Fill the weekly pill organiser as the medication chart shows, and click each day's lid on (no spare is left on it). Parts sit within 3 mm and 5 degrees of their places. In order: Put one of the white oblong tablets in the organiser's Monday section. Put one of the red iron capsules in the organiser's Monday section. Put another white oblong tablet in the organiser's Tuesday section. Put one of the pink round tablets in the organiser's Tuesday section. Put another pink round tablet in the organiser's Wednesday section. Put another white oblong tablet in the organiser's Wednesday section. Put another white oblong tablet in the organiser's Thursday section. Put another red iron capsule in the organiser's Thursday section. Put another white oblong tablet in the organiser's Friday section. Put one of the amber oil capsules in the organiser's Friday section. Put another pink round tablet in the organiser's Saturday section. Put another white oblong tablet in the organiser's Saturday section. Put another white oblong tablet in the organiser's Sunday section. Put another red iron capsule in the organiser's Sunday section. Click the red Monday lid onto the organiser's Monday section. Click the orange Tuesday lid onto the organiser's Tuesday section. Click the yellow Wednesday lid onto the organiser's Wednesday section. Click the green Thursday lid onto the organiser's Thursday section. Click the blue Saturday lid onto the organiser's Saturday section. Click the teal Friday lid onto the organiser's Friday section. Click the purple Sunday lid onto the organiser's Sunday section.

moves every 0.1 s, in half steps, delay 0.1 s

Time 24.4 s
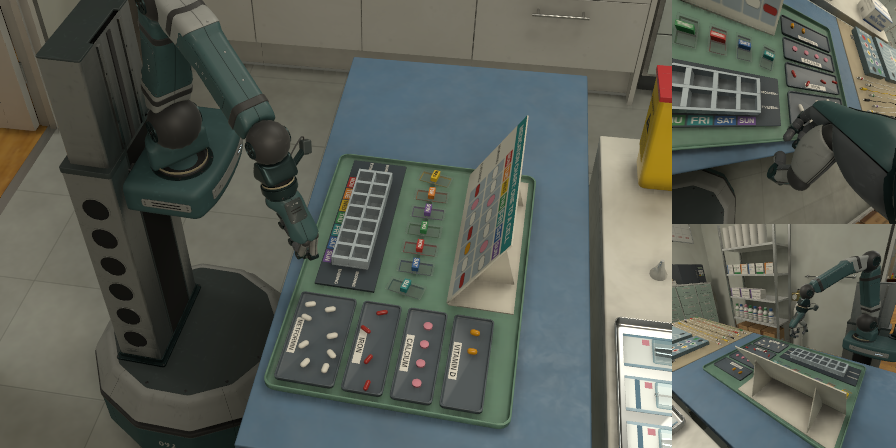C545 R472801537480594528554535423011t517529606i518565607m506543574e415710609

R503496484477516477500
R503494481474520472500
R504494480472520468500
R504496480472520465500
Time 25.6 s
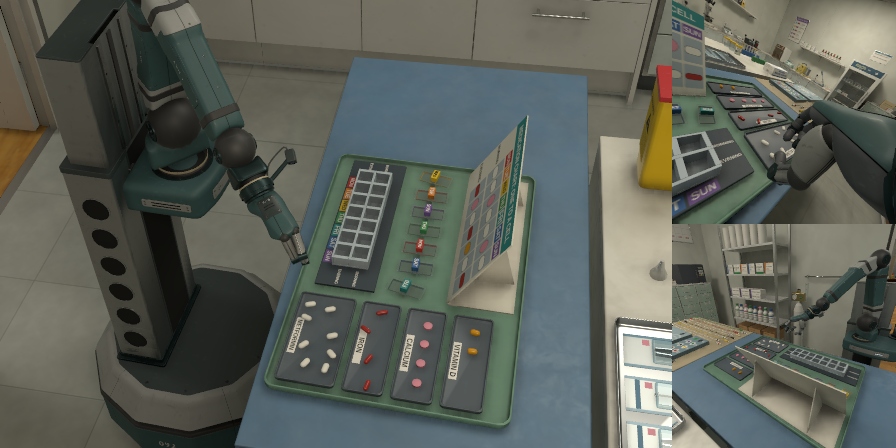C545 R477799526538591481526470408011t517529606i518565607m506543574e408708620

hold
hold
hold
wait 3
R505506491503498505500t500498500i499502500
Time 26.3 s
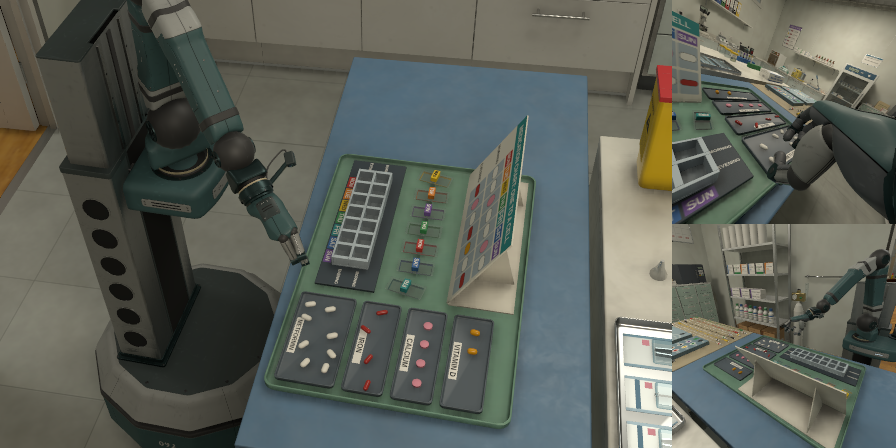C545 R477799525541589478524467409011t517529606i518565607m506543574e408708619

R510512485506496511500
R514518478509496514500
R518520473510494516500
R522524466514492520500
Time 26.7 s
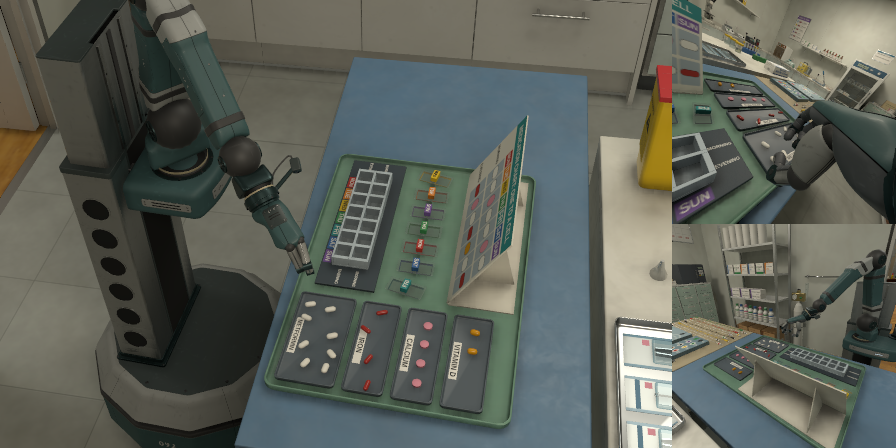C545 R480802521533593485530475408013t517527606i517567607m506543574e412709613

R526528461514490523500
R524528463514490523500
R523526464514490520500
R523528467512492516500
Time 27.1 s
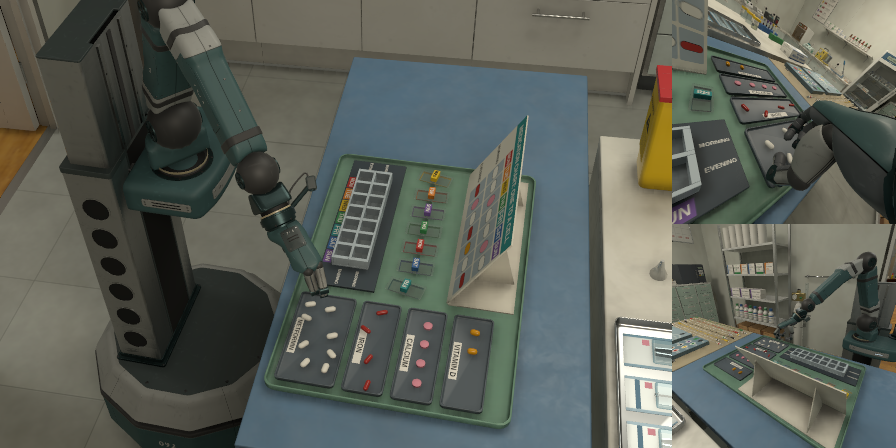C545 R484808514517598498539491409013t517527606i517567607m506543574e420712602

R522530472509492514500
R519532482506494508500
R515532492502496504500
R510528498
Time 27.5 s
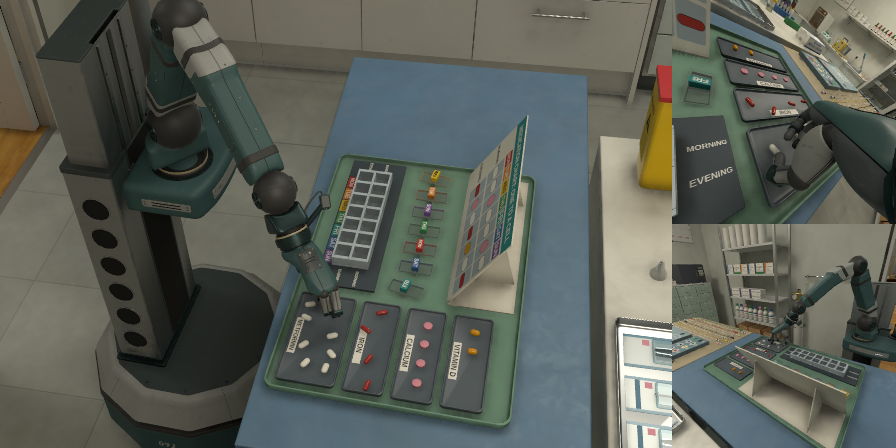C545 R488814510510599503544498410013t517527606i517567607m506543574e424715595

R506520500
R501510498500500500500
R500504500
hold
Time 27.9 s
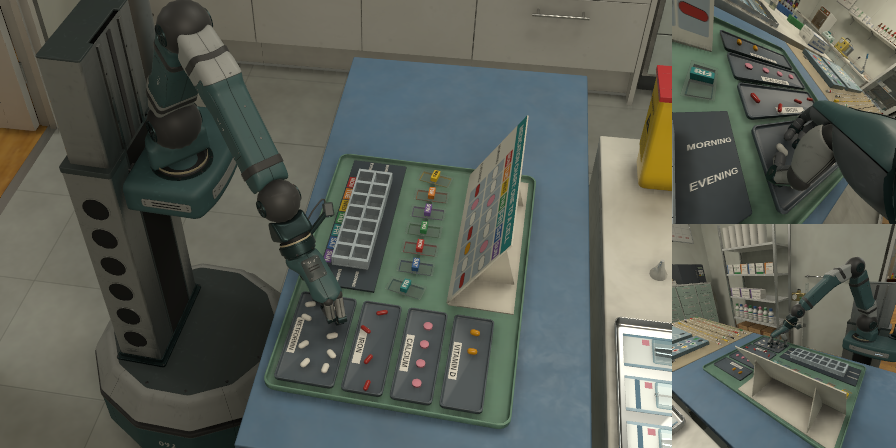C545 R489818509510599503544499410013t517527606i517567607m506543574e427717592

hold
Rt500505500i500495500
R500502500
hold
Ri500495500
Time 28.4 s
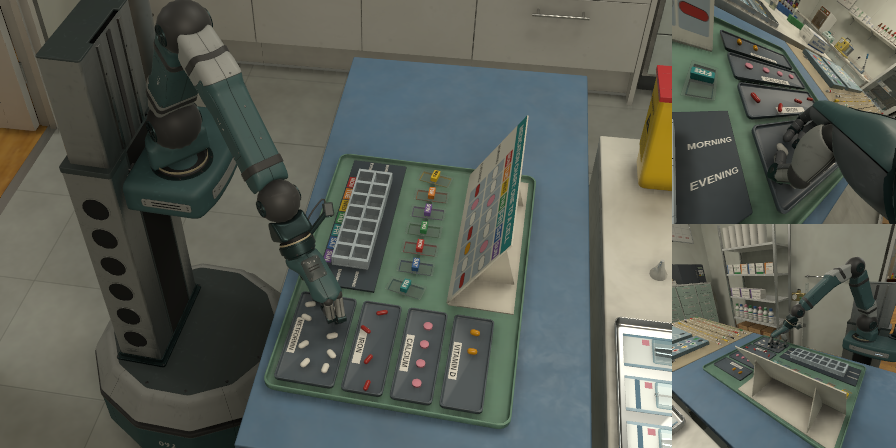C545 R489818510510599503544498410008t517531606i518563608m506543574e427717592

R500498500i500495500
R500496500t500501500
R500490500t500502500i500495500
R500488500t500503500i500495500
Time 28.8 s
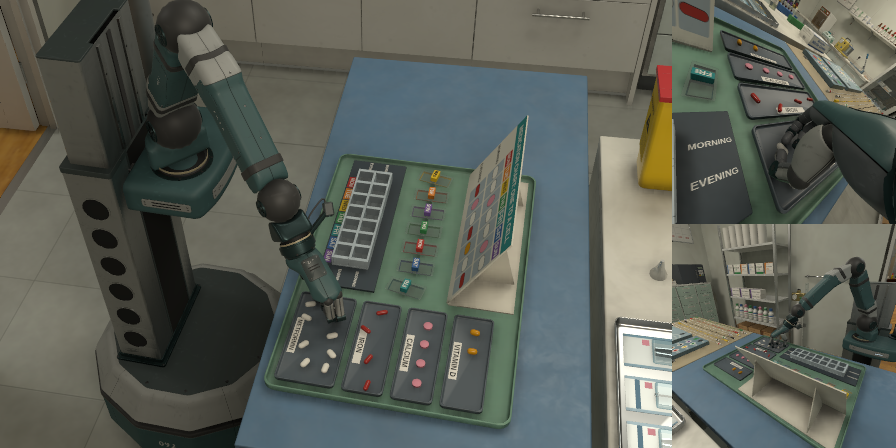C545 R489818510510599503544499410004t517533606i518559608m506543574e427717592

R500484500t500504500i500495500
R500480500i501495500
R500474500t500503500i500496500
R500472500t500503500
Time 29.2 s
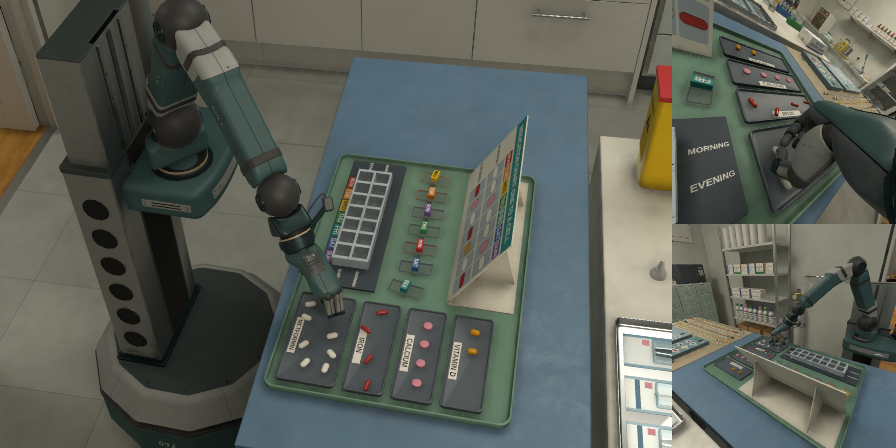C545 R489814510510599503544498410000t517536606i519553608m506543574e426716594

R500482500t500503500
Rt500504500i500499499
Rt500504500
Rt500500499
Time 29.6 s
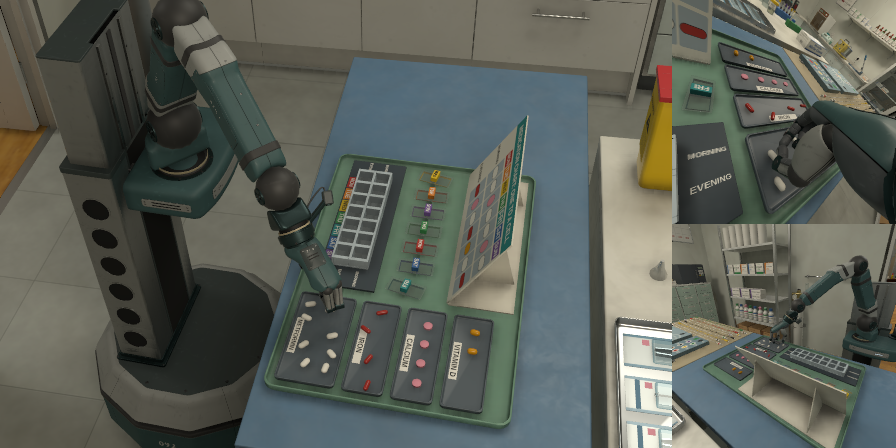C545 R489811510510599503544498410000t517539607i519552608m506543574e425715595

R497500500t500500499i500497499
R490502502500502500500t500497499i500501499
R483502504t500493501i499508500
R486502504500502500500t500490501i498513500
Rt500491501i498512500
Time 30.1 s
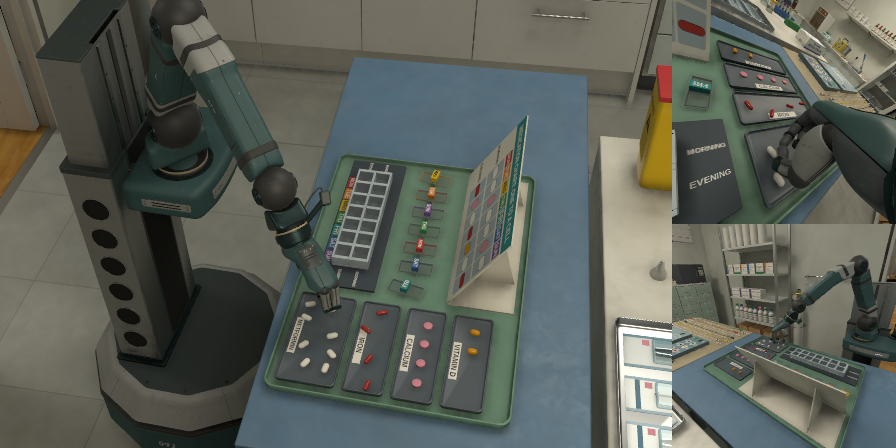C545 R487811510510599503543498410000t517537606i519554607m506543574e424715596

Rt500494501i499507500
Rt500498499
Rt500499499
hold
hold
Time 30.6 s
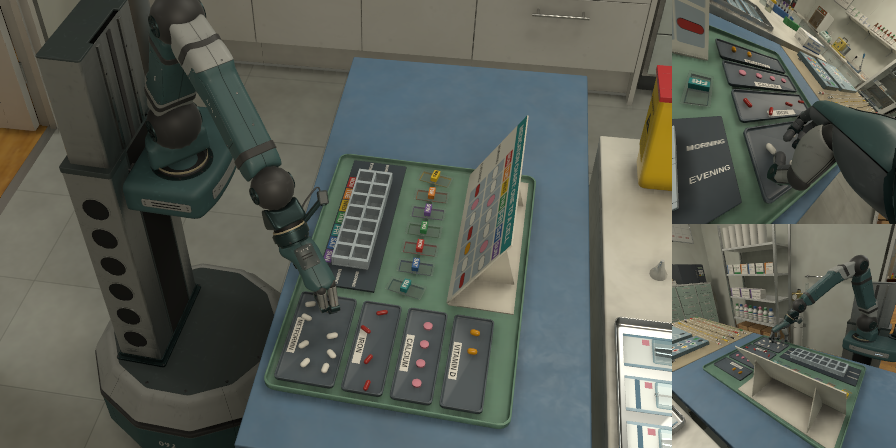C545 R486811510510599503543498410011t517528606i517565608m506543574e423714596

R502500486500502500500
R502500473
R503502460500504500500
R501502456500504500500
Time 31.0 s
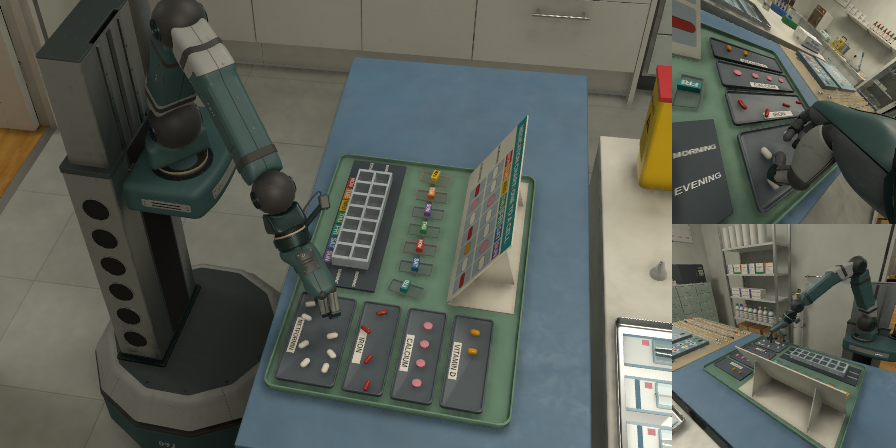C545 R487811506510599503542499409011t517528606i517565608m506543574e424715594

R501500456500504500500
R503500460500504500500
R502502467498504499500
R501502474
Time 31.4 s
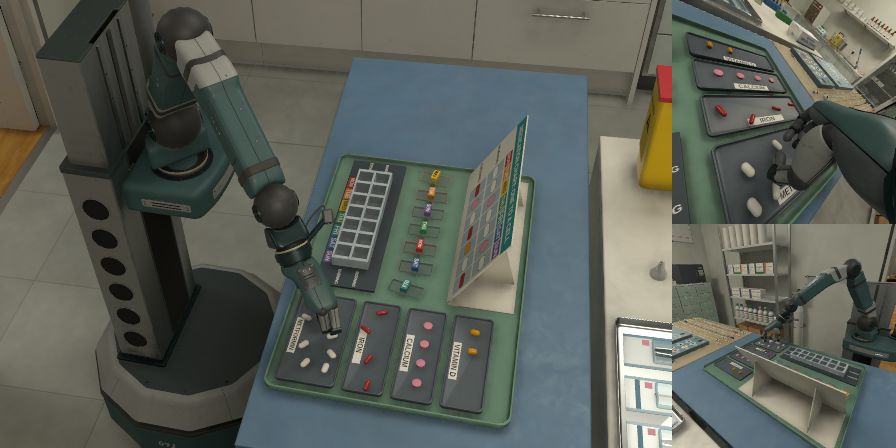C545 R488811498510599503539499408011t517528606i517565608m506543574e427718588

R500500484
hold
hold
hold
hold
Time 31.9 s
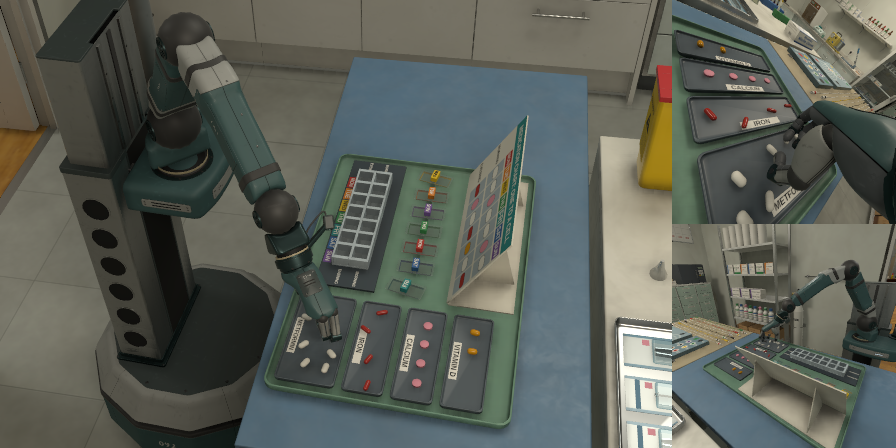C545 R488812495511599502538498408011t517528606i517565608m506543574e428720586

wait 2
R503506500500496503500
R507514498499492504500
R510522498498490506500
R508526499498490506500
R506524500
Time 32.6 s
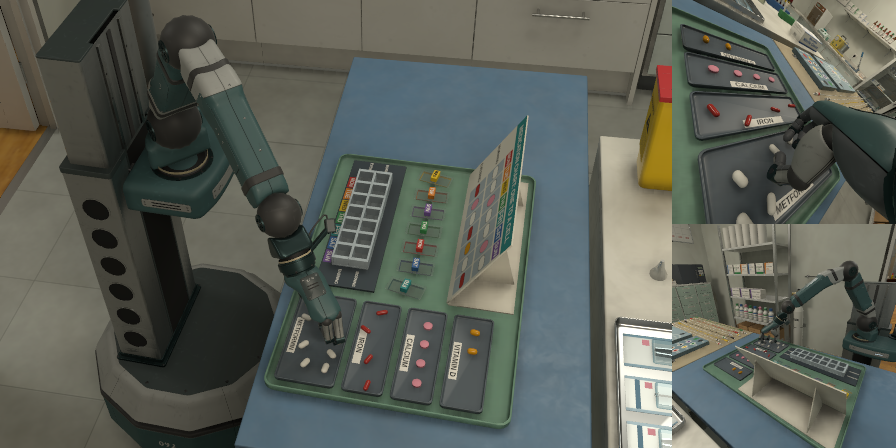C545 R489815495507600502544499410011t517528606i517565608m506543574e429721584

R504520501499496502500
R502512501
hold
hold
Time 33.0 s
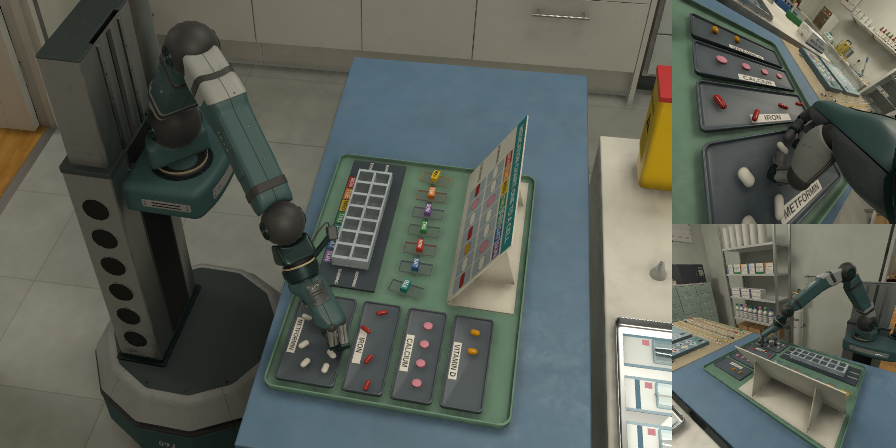C545 R489818494506600501546498411011t517528606i517565608m506543574e430722583

hold
Rt500505500i500495500
hold
hold
Ri500495500
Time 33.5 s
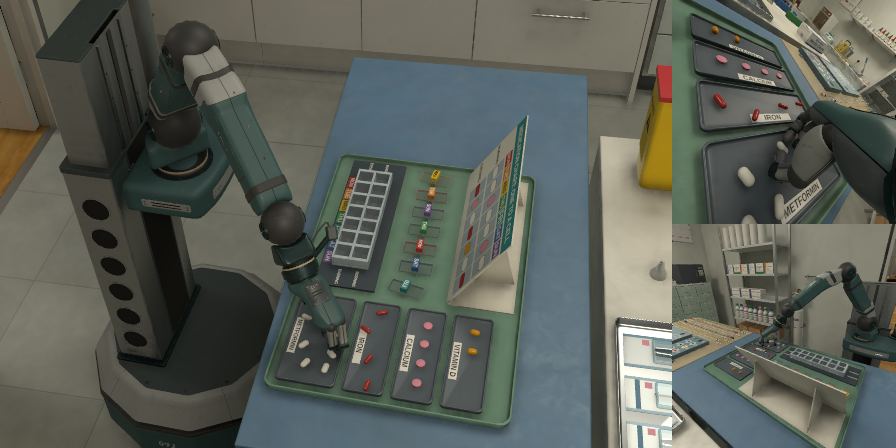C545 R489818494506600501546498411006t517532606i518562608m506543574e430722583

Rt500501500i500495500
Rt500498500
Rt500496500i500495500
Rt500499500i500499500
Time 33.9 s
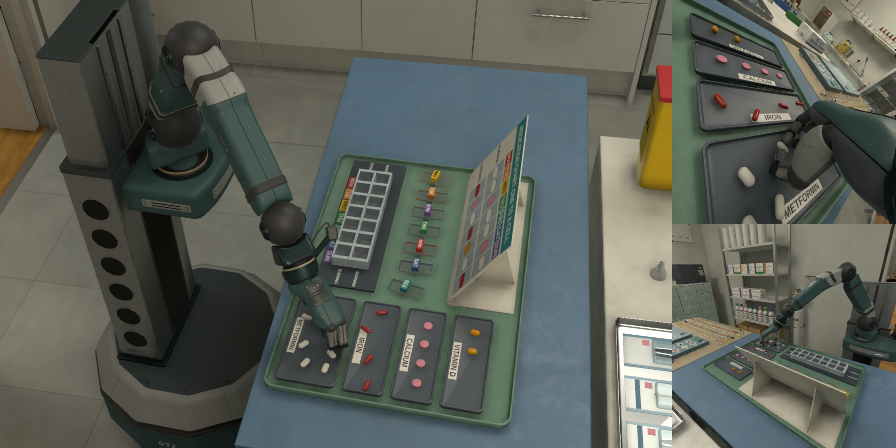C545 R489818494506600501546498411003t517532606i518557608m506543574e430722583

Rt501503499i501498498m500500499
Rt501505499i501498498m500500497
R500498500
R500490500t500503499i500497499m500500497
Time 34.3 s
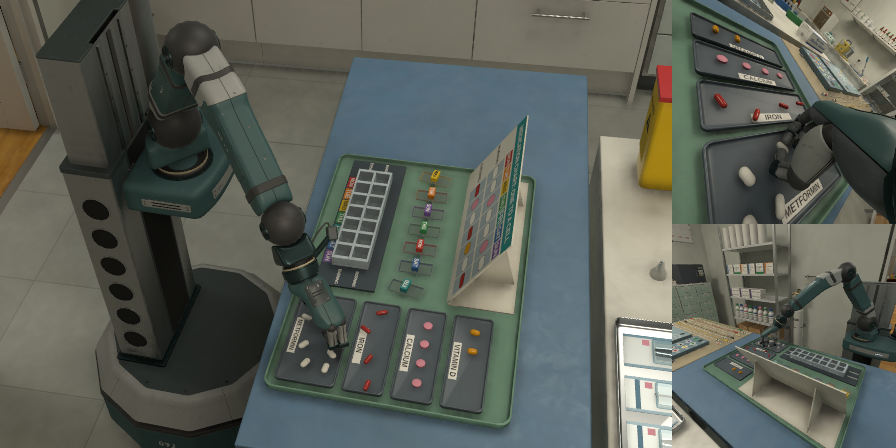C545 R489818495506600501546498411001t518533606i519556607m506543572e430722583

R500484500t500503499m500500497
R500482500m500500497
R500478500t500503499m500500497
R500472500i500497499m500500497
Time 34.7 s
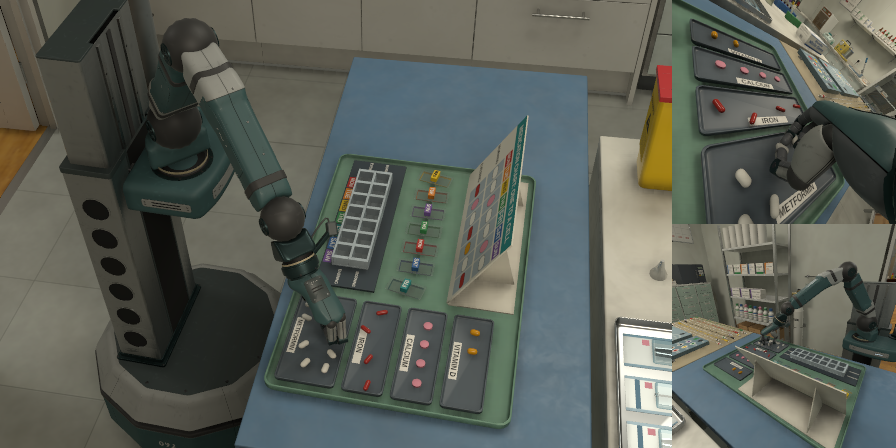C545 R489814495506600501546498411000t518534606i519555607m506544568e429721584

R500474500t500504498m500500497
hold
hold
Rm500501499
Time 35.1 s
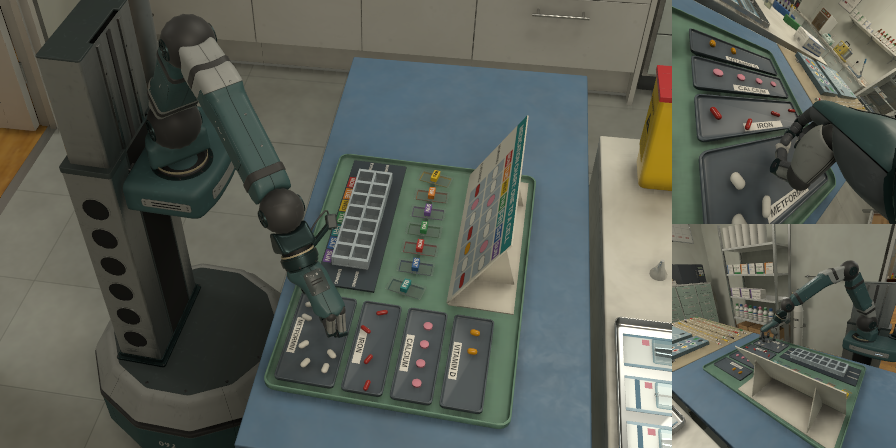C545 R489811495506600501546498411000t518534606i519555607m506544565e429720586

hold
R509498505500496500500
R524494515497490503500
R536492529496484505500
R543492545496482505500
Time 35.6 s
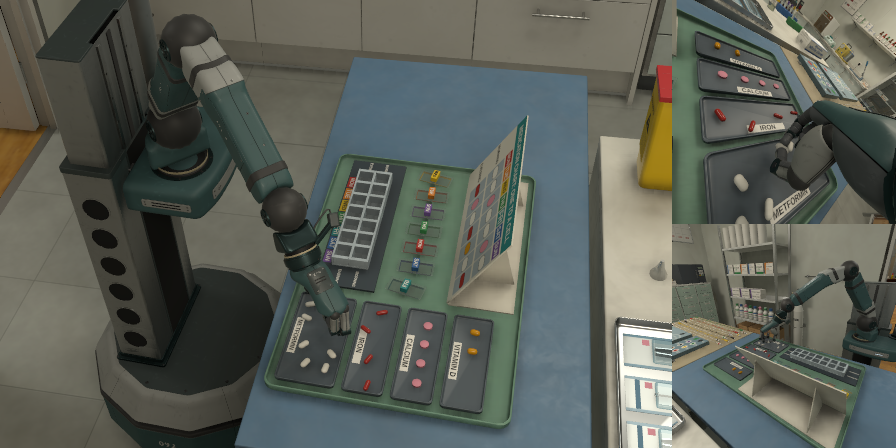C545 R492811496505600501549498413000t518534606i519555607m506544565e429720586

R547492562497480503500
R547492578496480502500
R543494591497480500500
R541496599498482499500
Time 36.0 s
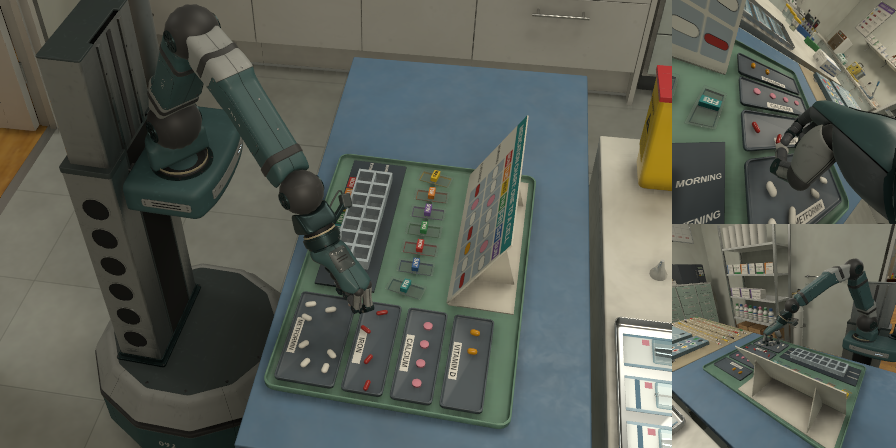C545 R502809510503600498562497422000t518534606i519555607m506544565e430717594

R540498604501482498500
R537498607501482498500
R536500608501482498500
R535500610501482498500
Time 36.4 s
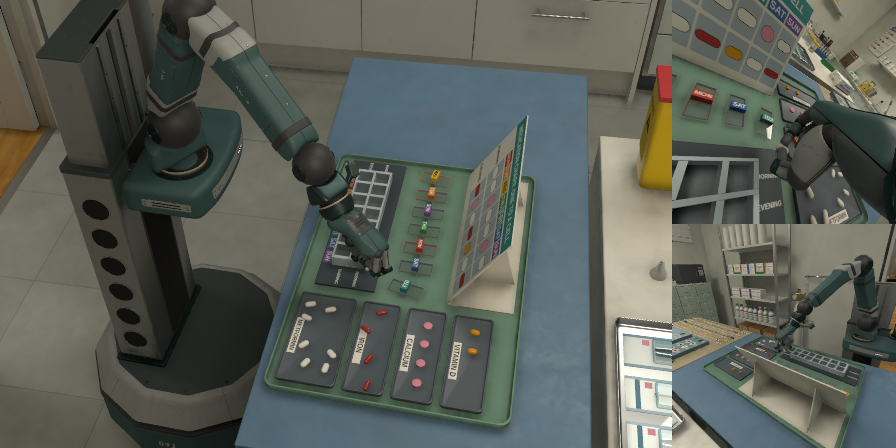C545 R508808529504600498571496430000t518534606i519555607m506544565e428714601

R535500610501480498500
R535498610501480498500
R535498610503480497500
R535500610503480497500
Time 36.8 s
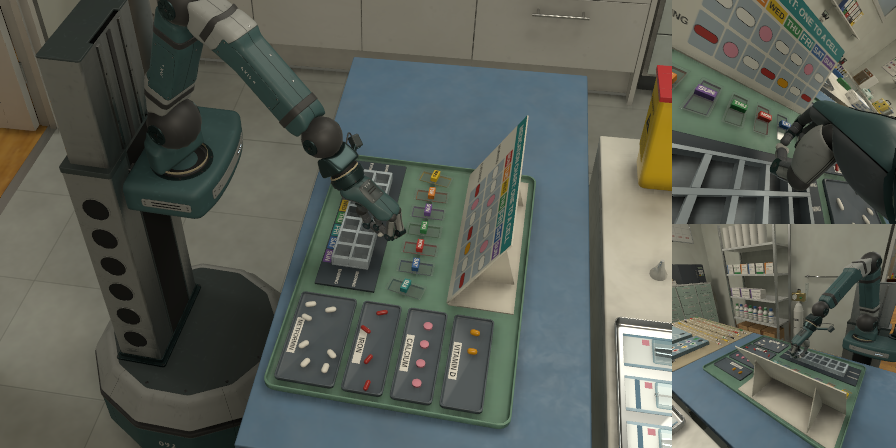C545 R515808551505600499580495441000t518534606i519555607m506544565e425712609

R532498607501478498500
R528498602503480500500
R521498595503482500500
R515498587503484500500
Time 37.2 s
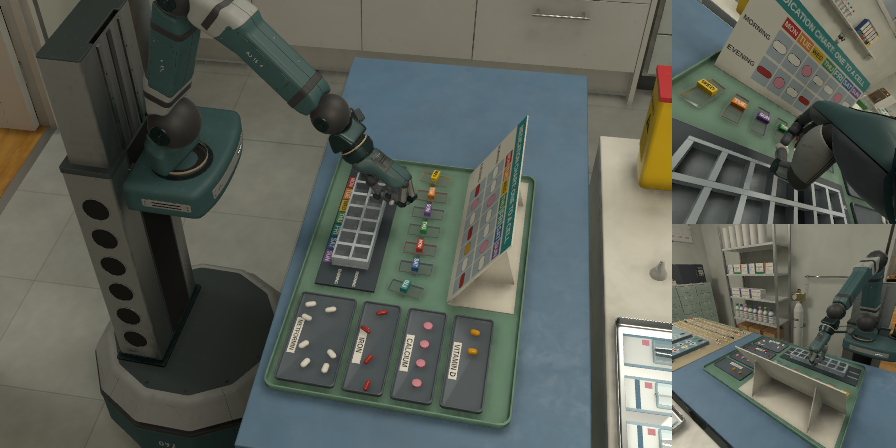C545 R521808572506600500588495453000t518534606i519555607m506544565e423710615

R501498575503486503500
R484498561503490505500
R475502544503494505500
R474508530503498505500
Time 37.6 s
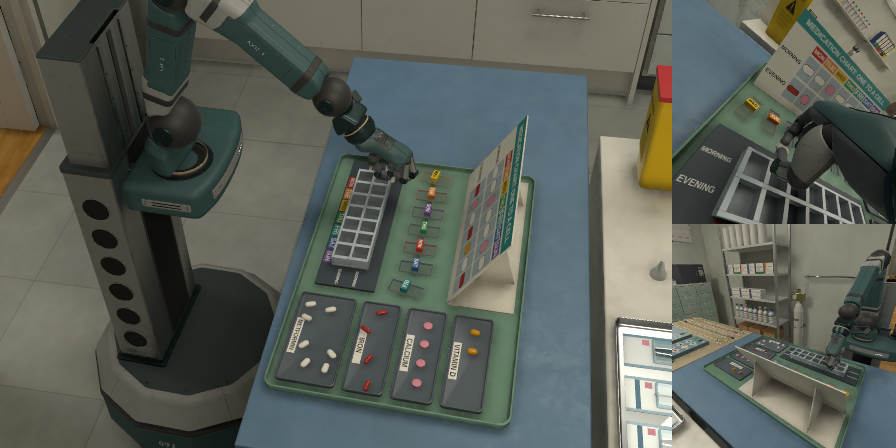C545 R520808589504600503593497463000t518534606i519555607m506544565e418709619

R479514519
R489518509
R496514505
hold
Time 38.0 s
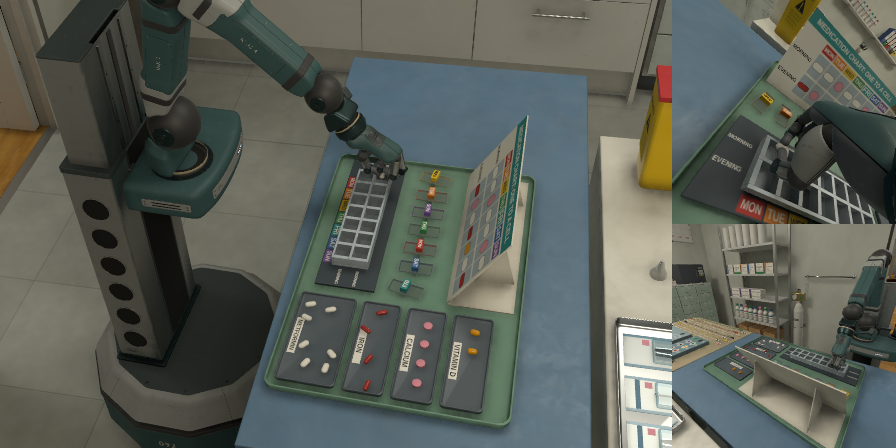C545 R516810592502600504593499463000t518534606i519555607m506544565e417709619

R500502500
hold
hold
hold
Rt500503499i500498500
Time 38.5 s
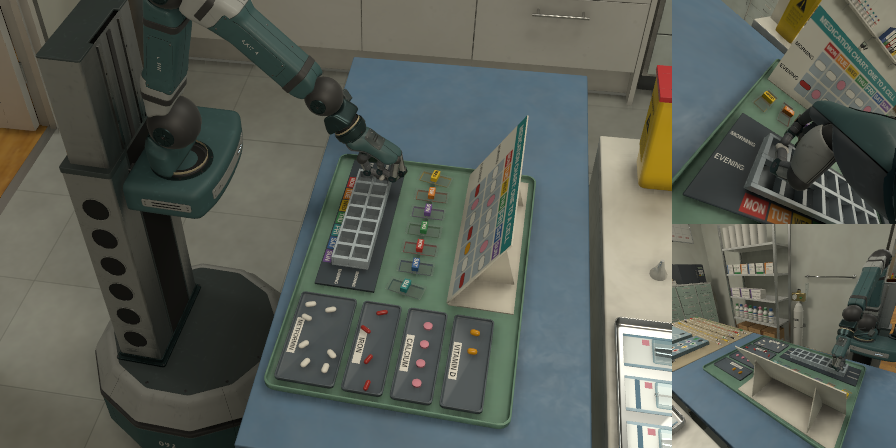C545 R516811592502600504593500463000t518534606i519555607m506544565e417709619

Rt500501500i500499500
R500498500t500499500i500501500
Rt500496500i500503500
Rt500494500i499506500
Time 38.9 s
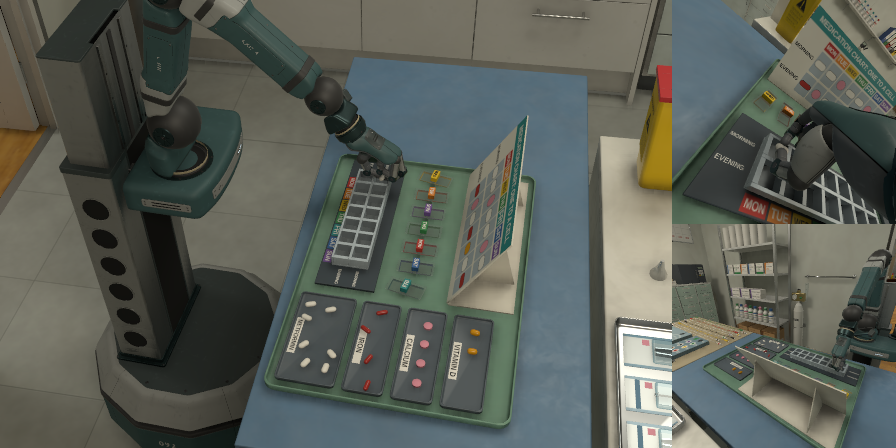C545 R516811592502600504593500463001t517534607i519555608m506544565e417709619

Rt500493500i499510500m500499504
Rt500497500i499508500m500500506
Rt500499500m500500506
Rm500500506
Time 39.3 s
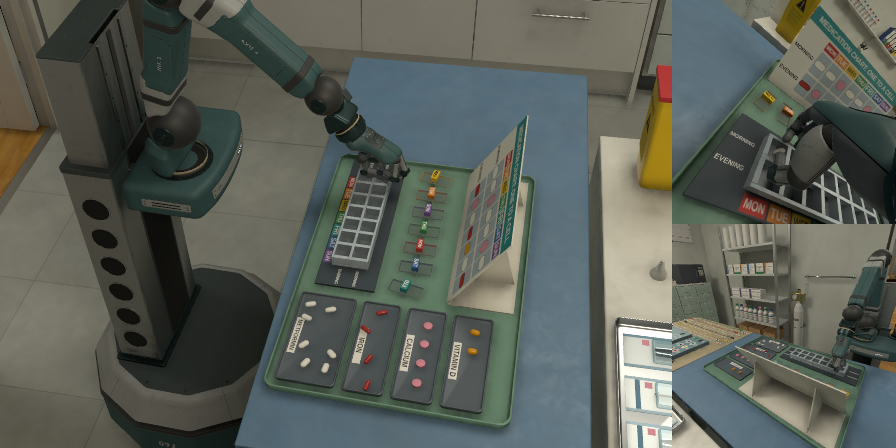C545 R516811592502600504593500463012t517527606i518564608m506544568e417709619

hold
R500498500
R500486494
R498474485500504500500m500500501
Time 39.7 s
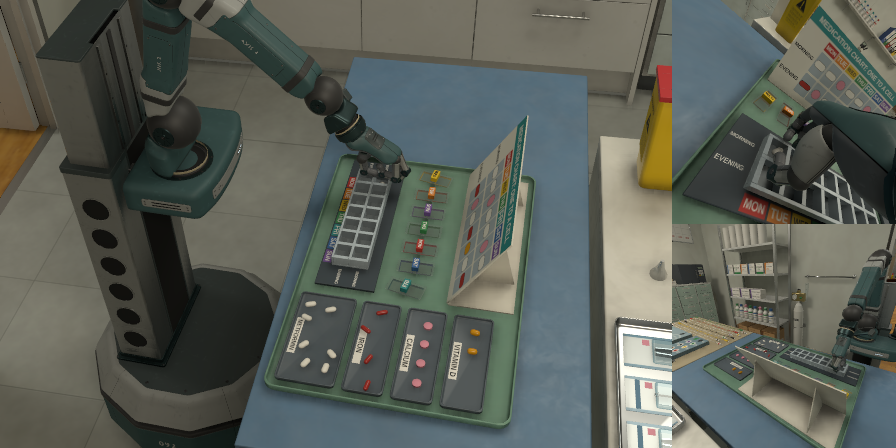C545 R516811592502600504593500463012t517528606i518566608m506544573e417709619

R496476465500508500500
R493488444500514500500
R492498424500518500500
R488502413500520500500
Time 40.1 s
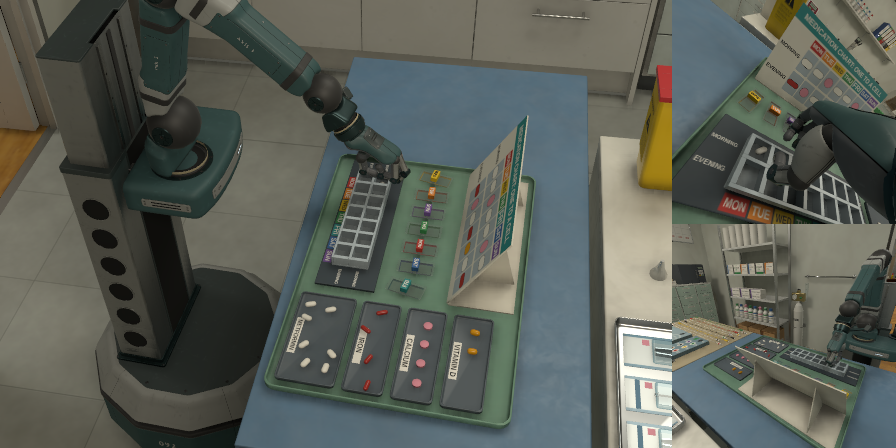C545 R515807585502600504591500458012t517528606i518566608m506544574e416709619

R487504402500522500500
R487506393500524500500
R485506389500524500500
R482506386498524499500
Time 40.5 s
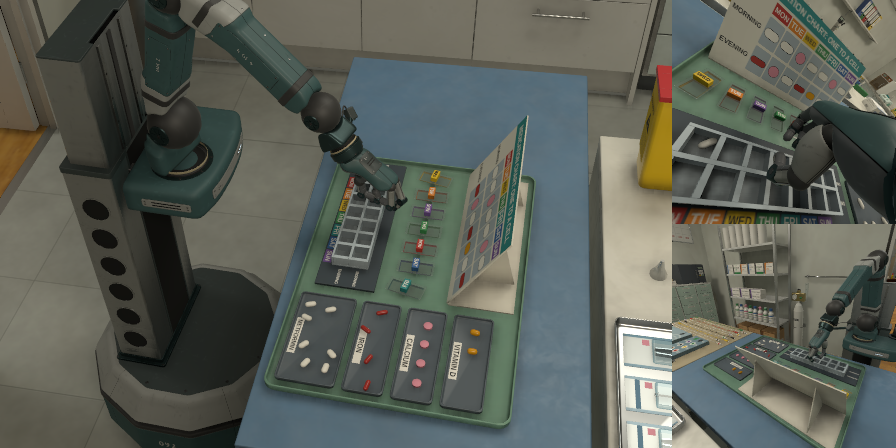C545 R513808563503600505582500442012t517528606i518566608m506544574e422710613

R482504386498522499500
R484504388498520499500
R485506386498520499500
R484506388498520499500
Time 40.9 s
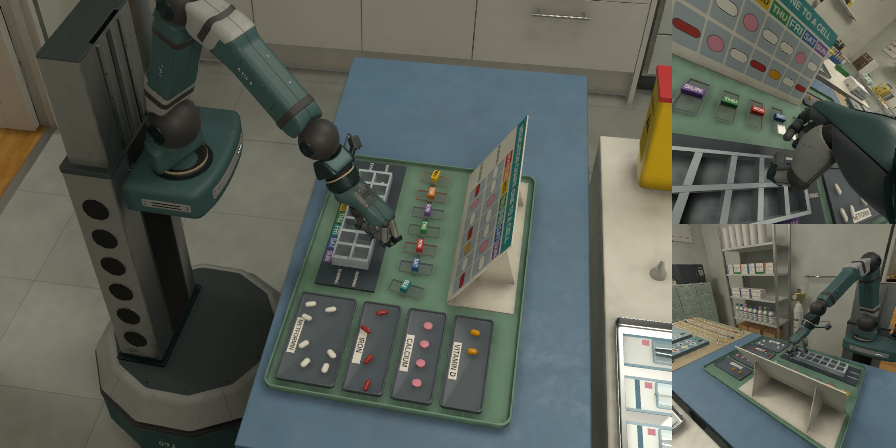C545 R510809540504600504571499430012t517528606i518566608m506544574e427713604

R484506388500518500500
R484504388498516499500
R484506391498516499500
R483504395498516499500
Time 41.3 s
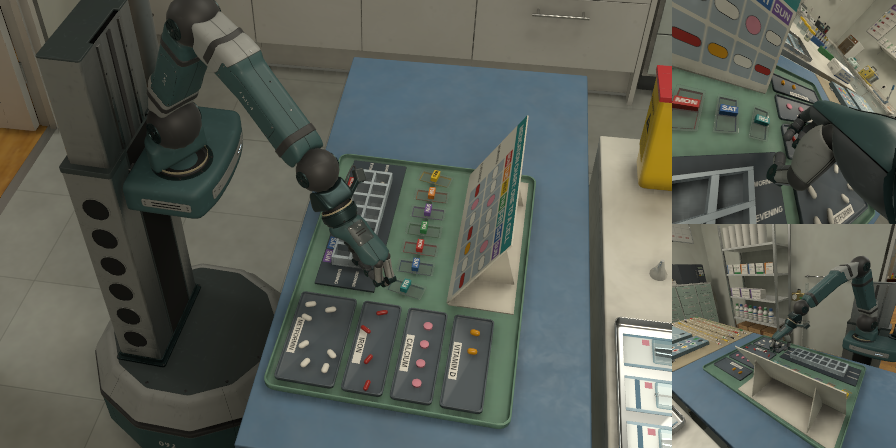C545 R508810520505600503563500422012t517528606i518566608m506544574e431717596

R485506402498514499500
R487504409498512499500
R487504420497510500500
R488502429497508500500
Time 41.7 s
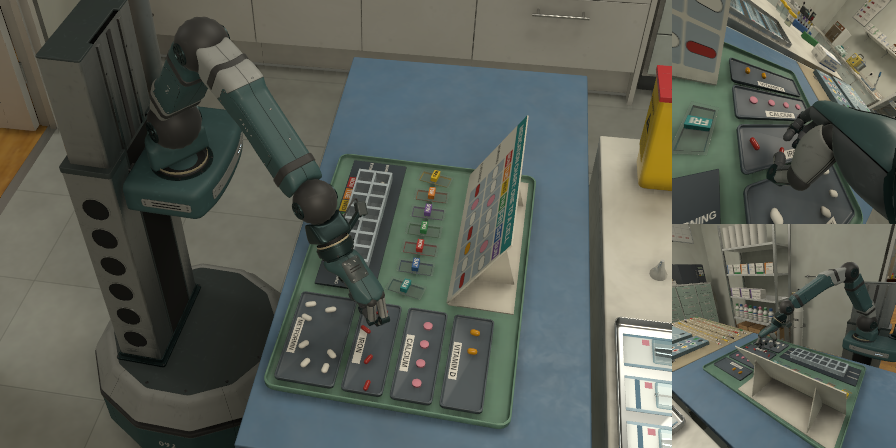C545 R506811500506600503554499416012t517528606i518566608m506544574e435723585

R492502440498506499500
R492502448500506500500
R494502458500506500500
R495502466
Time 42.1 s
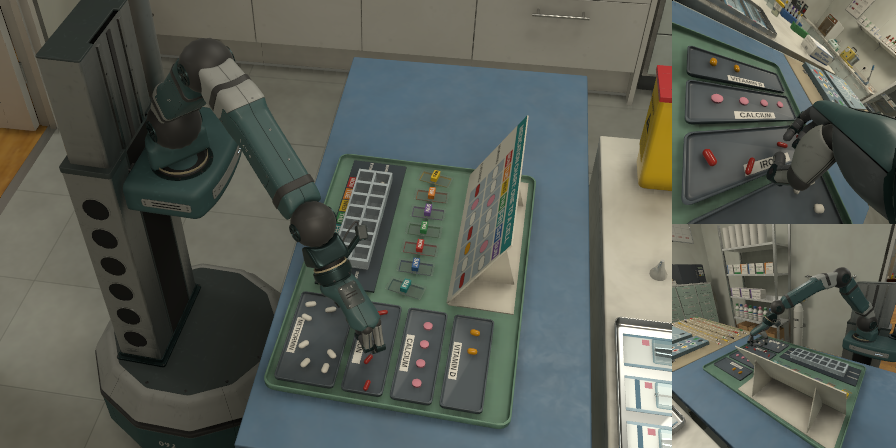C545 R504811485506600502549499413012t517528606i518566608m506544574e437729576

R496500480
R498500493
hold
hold
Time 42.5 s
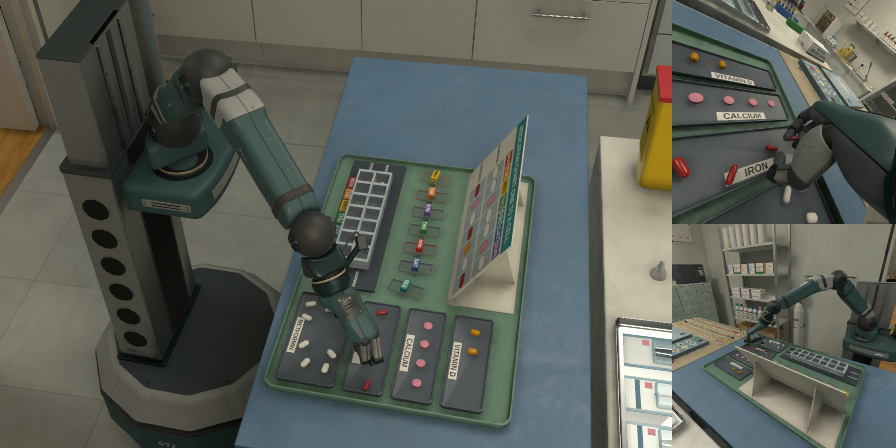C545 R503811482506600502548499412012t517528606i518566608m506544574e437731574

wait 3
R504510498
R510520498
R511526496
R508526497
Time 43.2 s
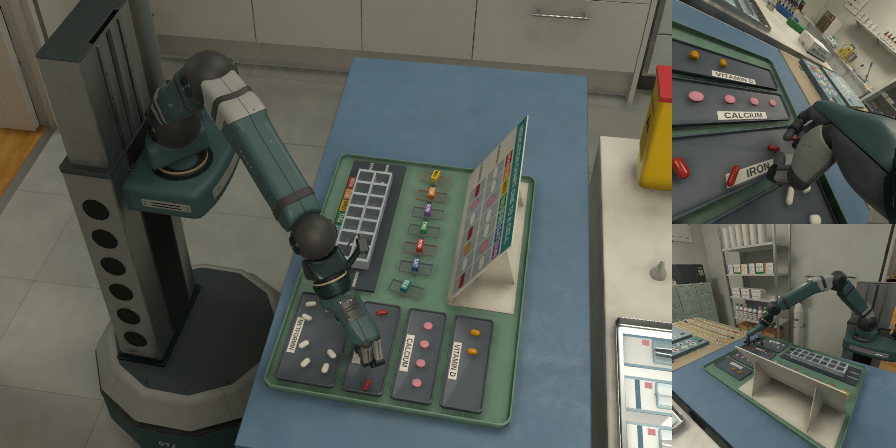C545 R504814481506600502548499412012t517528606i518566608m506544574e439732573

R504520498
R503516500
hold
hold
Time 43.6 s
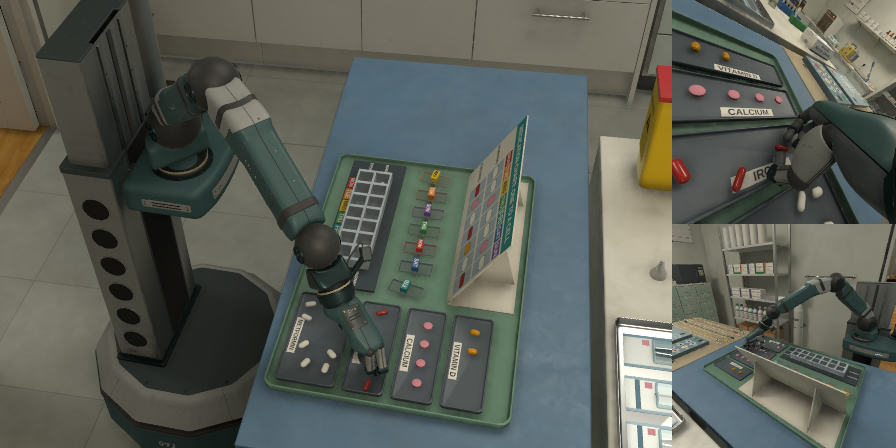C545 R505818481506600502548499412012t517528606i518566608m506544574e439734572

hold
Rt500505500i500495500
hold
Ri500495500
Ri501495500
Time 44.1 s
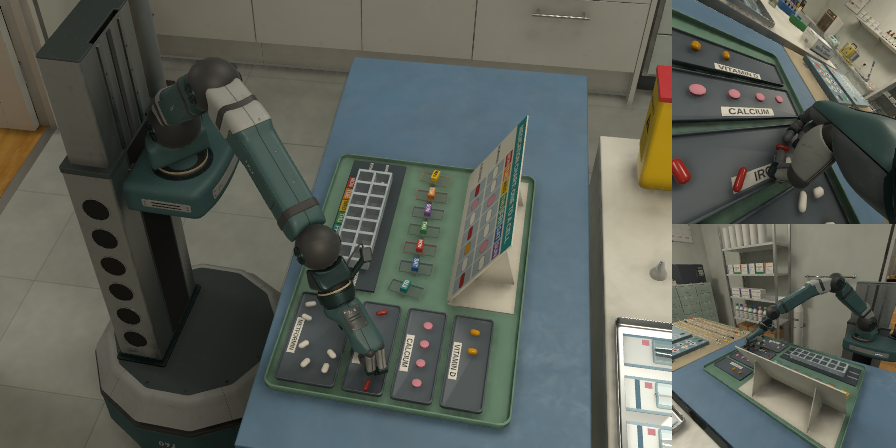C545 R505818481506600502548499412006t518531606i518562608m506544574e440734572

Ri501495500
Rt500498500i501495500
Rt500496500i500495500
Ri500495500
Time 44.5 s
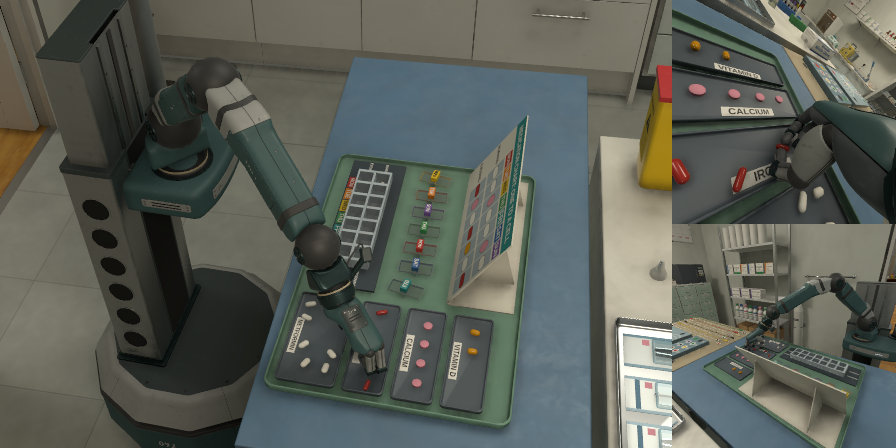C545 R505818481506600502548499412003t517532606i519557608m506544574e439734572

Ri500495500
Rt500503499i500499499
Rt501506499i501498498m500500497
hold
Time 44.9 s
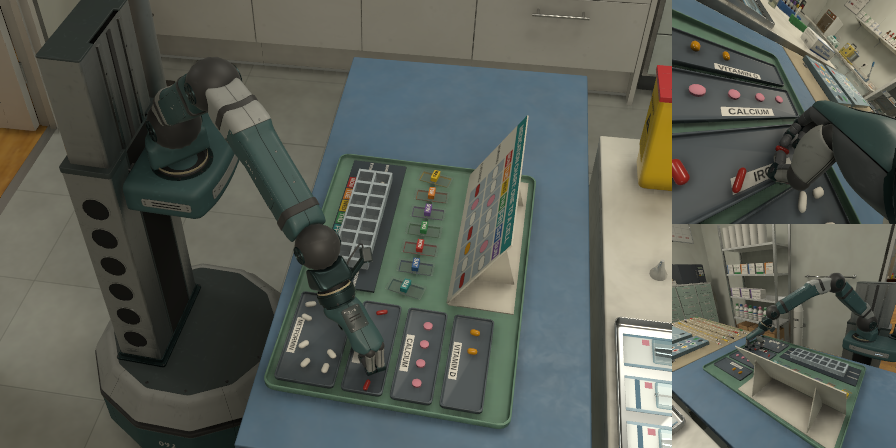C545 R505818481506600502548499412003t517531606i519553608m507544574e439734572

R500498500i500498499m500500497
R500492500t500503499i500497499m500500497
R500484500i500496499m500500497
R500480500m500500497
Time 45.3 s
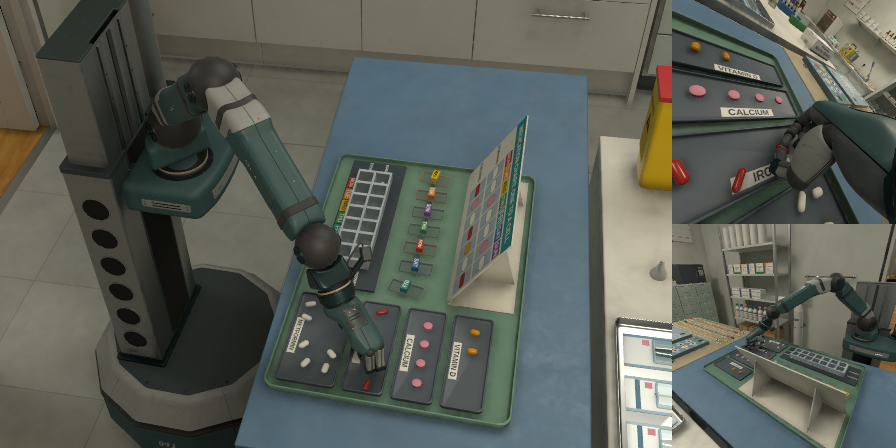C545 R505817481506600502548499412000t518534606i519553608m507544570e439733572

R500476500t499503499i501495498m500500497
R500472500
R500476500m500500497
R499488502
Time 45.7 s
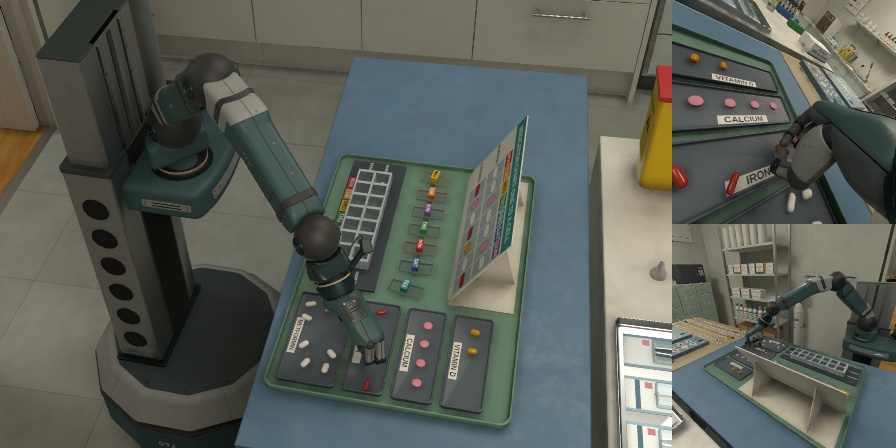C545 R505812481506600502548499412000t518534606i519552608m507544567e439732573

R500496500
hold
hold
R487496512506502502500
